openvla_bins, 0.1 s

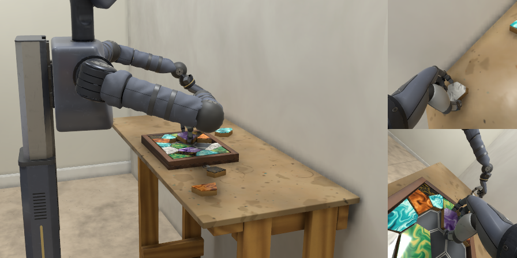R -28 23 2013, -5 86 50, -33 -49 81, 34, tips 15 14 124, 15 80 125, 7 45 64, -10 41 58, -21 41 53. L 37 -71 2419, -1 96 28, -98 4 -17, 32, tips 15 -14 124, 15 -80 126, 6 -43 74, -10 -40 66, -21 -39 60. Base. Camera 623, 1 -96 -28

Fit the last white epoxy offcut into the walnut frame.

128 129 129 128 128 128 50 128 128 128 128 128 128 128 128 128 128 128 128 128 128 128 128 128 128 128 128 128 72 128 127 128 128 129 128 128 128 128 128 128 128 128 128 128 128 128 128
